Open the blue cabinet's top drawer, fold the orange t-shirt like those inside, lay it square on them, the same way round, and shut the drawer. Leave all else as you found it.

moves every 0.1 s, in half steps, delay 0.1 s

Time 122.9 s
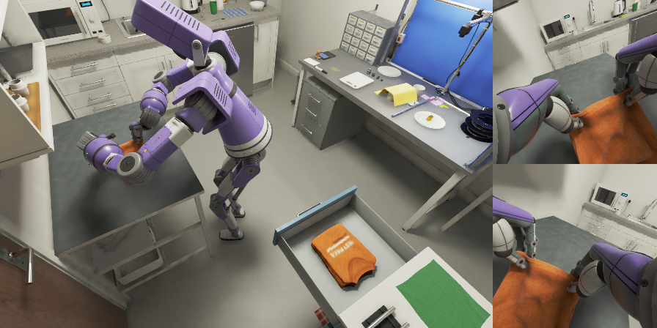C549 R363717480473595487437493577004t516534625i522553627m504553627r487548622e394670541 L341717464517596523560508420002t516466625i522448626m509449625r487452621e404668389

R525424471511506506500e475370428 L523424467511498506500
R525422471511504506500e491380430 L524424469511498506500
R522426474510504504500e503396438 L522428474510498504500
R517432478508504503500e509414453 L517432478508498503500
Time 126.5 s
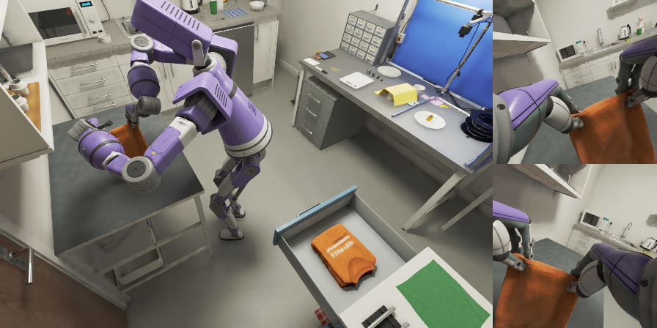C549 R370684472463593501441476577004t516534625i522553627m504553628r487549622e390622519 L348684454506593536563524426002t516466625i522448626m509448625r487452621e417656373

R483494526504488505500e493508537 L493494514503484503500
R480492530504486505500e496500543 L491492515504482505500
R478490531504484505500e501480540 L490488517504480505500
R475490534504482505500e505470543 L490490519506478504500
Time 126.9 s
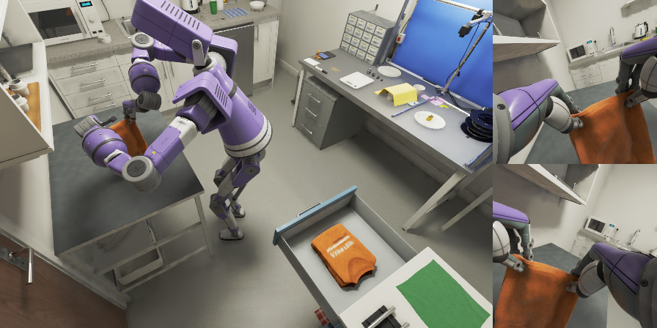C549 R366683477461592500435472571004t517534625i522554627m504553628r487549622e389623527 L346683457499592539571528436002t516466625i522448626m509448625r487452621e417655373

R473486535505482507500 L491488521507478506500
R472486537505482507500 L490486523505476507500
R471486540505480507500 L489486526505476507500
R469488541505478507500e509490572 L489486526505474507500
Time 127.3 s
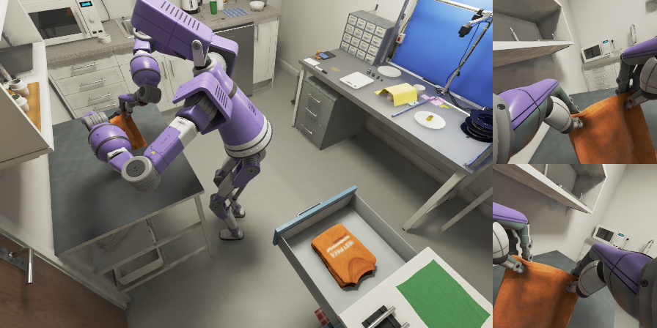C549 R360680485457590497427467560004t517534625i522554627m504553628r487548622e390617537 L343680462488590542580533450002t515466625i522448626m509448625r487452622e417655373

R469486541503478507500e514490572 L490486528505474507500
R468486539503480507500 L490486528505474507500
R466486539503480507500 L490488528503474507500
R466486539503478507500 L490488528504472509500
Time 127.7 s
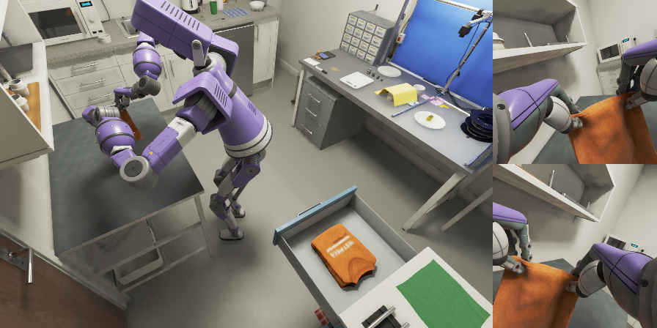C549 R352677493453588493420461546004t518534625i522554627m504553627r487548622e392615552 L341677468476588541586539467002t515466625i522448626m509448625r487452622e413659377

R470488538503478507500 L490486528504474509500
R471488535501480508500 L490488528503476507500
R472488533501482508500i496471485e528494553 L492488527503476507500
R471488531501482508500e528496549 L493488526502478506500t506457477
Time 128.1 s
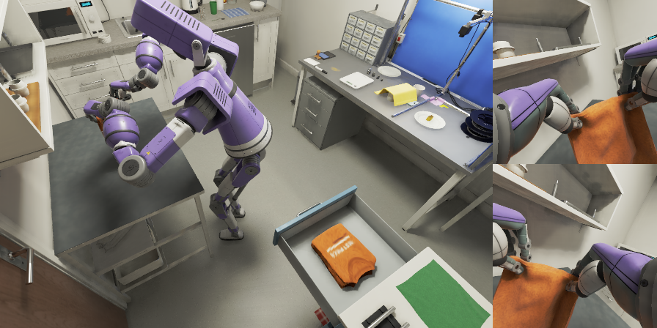C549 R345674501450585486416456533004t519535625i522554627m504552627r487548622e398613566 L338674474464585538588544485002t515465625i522448626m509448626r487452622e407665384

R473488528500484506500e527500545 L493490525500480506500
R476492527500486506500e525502542 L492492523500482506500
R479492523500486506500 L493492520500482506500
R482492520500488504500 L496492517500486504500
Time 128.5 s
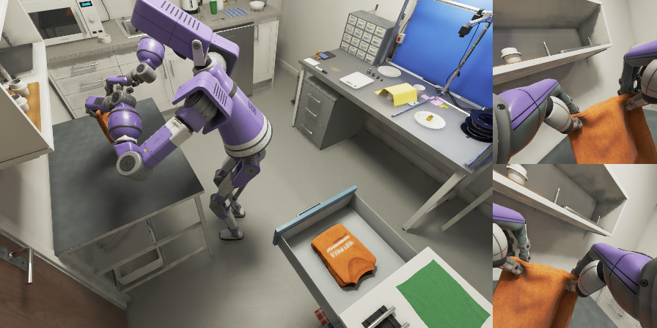C549 R340672507448583481415452522003t520535625i521555627m504552627r487547622e404613575 L336672479455583533588548499002t514465625i522448626m509448626r487451622e401669393

R485490517500492504500 L497492514500488504500
R493498509501496502500 L499498509
R496500501500498500500
hold
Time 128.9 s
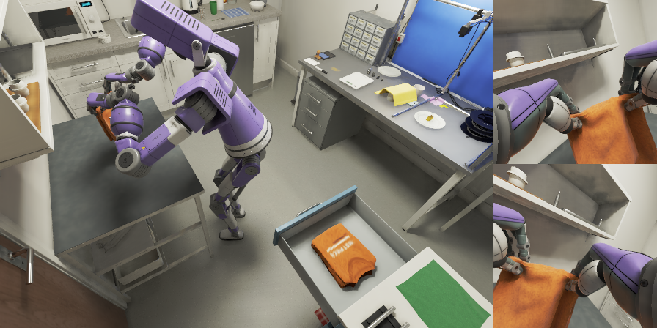C549 R337671509447582478415450517003t520535625i521555627m504552627r488547622e407614580 L335671481451582529586550505002t514465625i522448626m509448626r487451622e398671399

R500500500
hold
hold
hold
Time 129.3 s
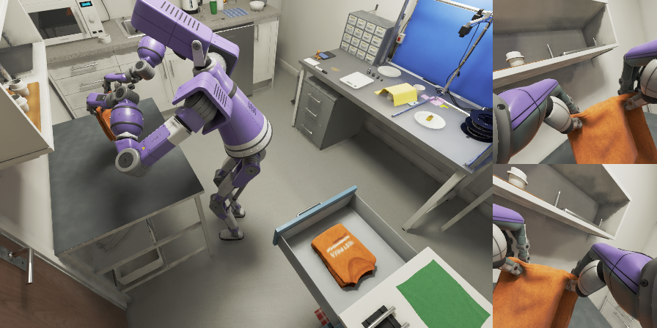C549 R337671509447582478415450517003t520535625i521555627m504552627r488547622e407614581 L335671481451582529586550505002t514465625i522448626m509448626r487451622e398671399

hold
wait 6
B500500502
B500501506
B499503510
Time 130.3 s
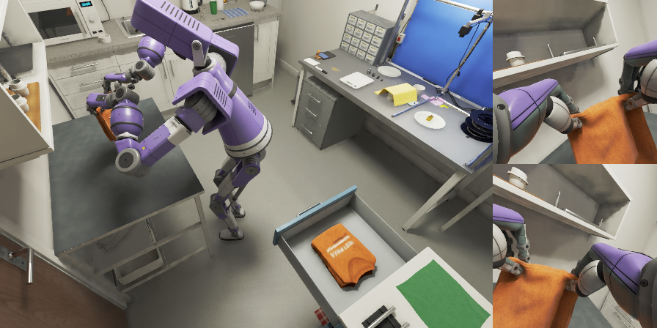C549 R337671509447582478415450517003t520535625i521555627m504552627r488547622e407614580 L335671481451582529586550505002t514465625i522448626m509448626r487451622e398671399

B499503513
B499503515
B499503515
B499503512
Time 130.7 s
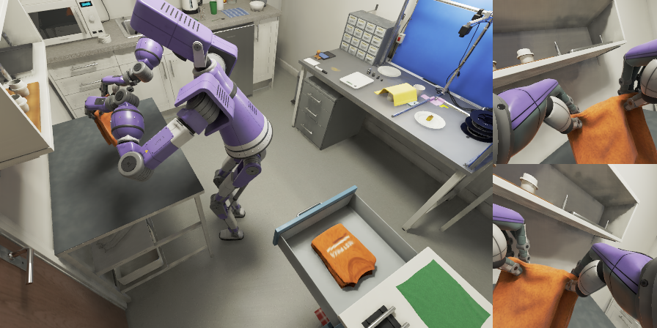C549 R337671502448582476414450514003t520535625i521555627m504552627r488547622e404614577 L336671474449582527586550508002t514465625i522448626m509448626r487451622e402671395

B499503509
Rt501542477 B499502506
hold
hold
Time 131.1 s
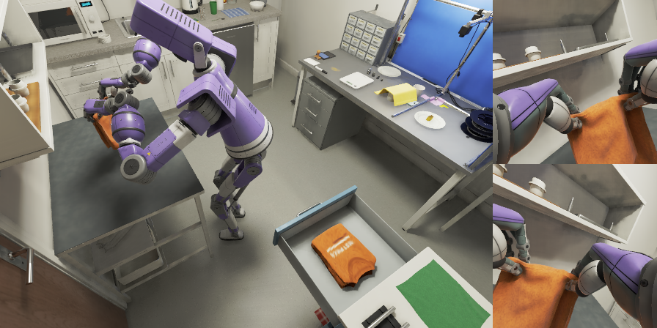C549 R336671497449582474414450512003t520535625i521555627m504552627r488547622e402614573 L337671469449582526586550511002t514465625i522448626m509448626r487451622e405671392

hold
R500500500
hold
hold
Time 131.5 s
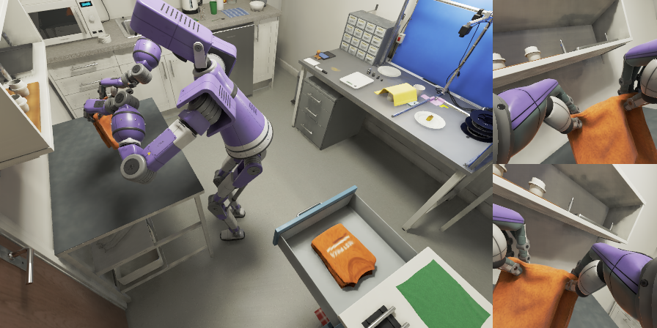C549 R336671497449582474414450512003t520535625i521555627m504552627r488547622e402614573 L337671469449582526586550510002t514465625i522448626m509448626r487451622e405671392

hold
hold
hold
hold
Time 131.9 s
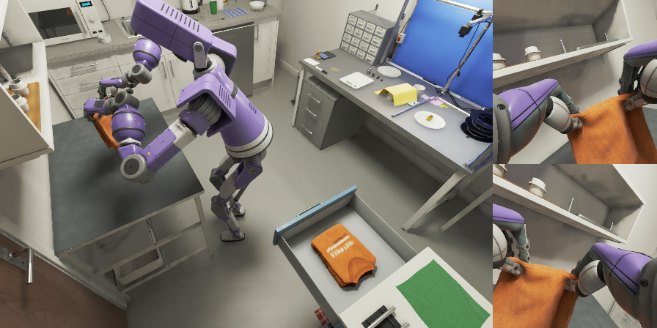C549 R336671497449582474414450512003t520535625i521555627m504552627r488547622e402614573 L337671469449582526586550510002t514465625i522448626m509448626r487451622e405671392

hold
hold
hold
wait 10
B493496504
